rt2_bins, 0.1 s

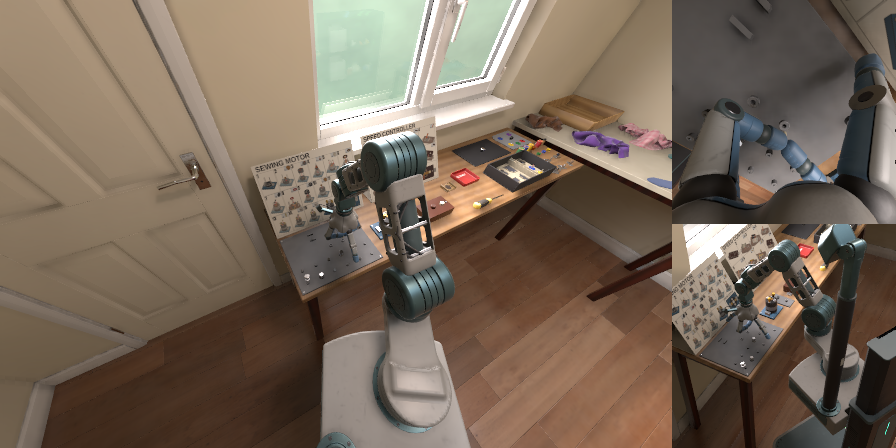R 553 128 769, 0 0 -100, 40 -92 0, 0, tips 0 -8 127, 113 0 147, 0 9 126, -114 0 146. Base. Head -1 50. Camera 17 162 1497, 64 -1 -77, -1 -100 0

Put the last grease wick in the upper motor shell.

0 128 128 129 128 128 128 255 128 128 128 126 128 129 128 128 128 130 128 129 128 128 128 128 128
